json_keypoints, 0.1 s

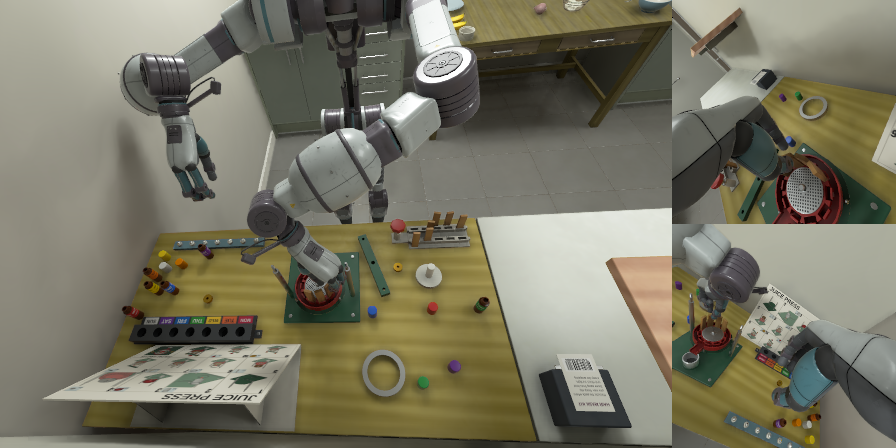R 539 -352 359, 3 0 -100, 100 0 3, 41, tips 21 27 153, 34 89 154, 9 88 155. L 740 -70 173, 0 -1 -100, -44 -90 0, 3, tips 21 -41 153, 24 -75 155, 9 -54 93. Base. Camera 1045 54 899, -55 -12 -82, -2 99 -13
{"right": {"points": [535.4, -351.4, 479.1, 508.2, -351.5, 358.3, 568.8, -351.6, 359.9], "thumb": [21.1, 27.5, 153.3], "index": [33.5, 88.7, 154.5], "middle": [9.2, 88.4, 154.7]}, "left": {"points": [739.4, -69.3, 292.6, 734.6, -80.6, 172.7, 744.8, -59.6, 172.5], "thumb": [21.0, -41.0, 152.9], "index": [23.8, -75.4, 154.9], "middle": [8.7, -54.2, 92.7]}, "base": [0.0, 0.0, 0.000]}

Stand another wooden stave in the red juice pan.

{"right": {"points": [535.3, -351.5, 479.2, 508.2, -351.6, 358.4, 568.7, -351.6, 360.0], "thumb": [20.9, 27.7, 153.3], "index": [33.4, 88.5, 154.8], "middle": [9.1, 88.6, 154.8]}, "left": {"points": [738.4, -69.6, 295.6, 733.6, -81.0, 175.7, 743.9, -59.8, 175.5], "thumb": [21.0, -40.7, 153.0], "index": [23.4, -75.2, 154.9], "middle": [8.7, -53.9, 92.5]}, "base": [0.0, -0.1, 0.000]}
